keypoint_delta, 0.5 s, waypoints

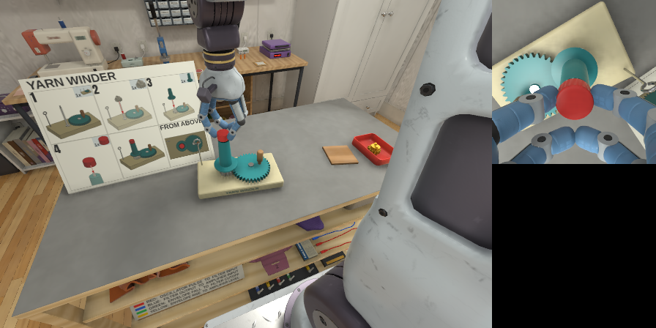R -51 282 418, 0 100 0, -96 0 29, 23, tips 18 -18 146, 18 20 147, -18 7 142, -18 -6 142. Camera 451, 0 69 72, 100 0 0

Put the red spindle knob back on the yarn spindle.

R506501497481500496519499508t500505498i498491497m500506502r500495502
